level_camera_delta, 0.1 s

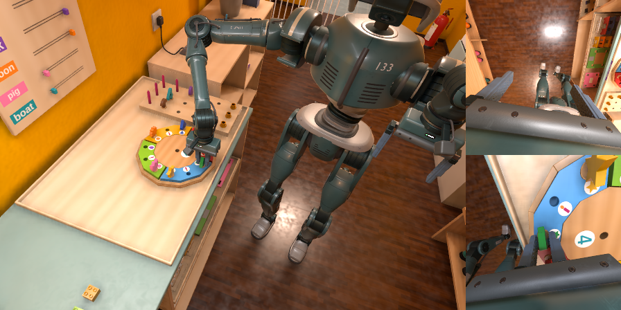R -29 848 709, 0 100 0, -95 0 32, 22. L 429 473 426, 0 100 0, -83 0 55, 110. Base. Camera 911, 7 75 66, 100 -10 0

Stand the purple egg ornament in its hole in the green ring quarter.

R499471500500500500500 B500500500
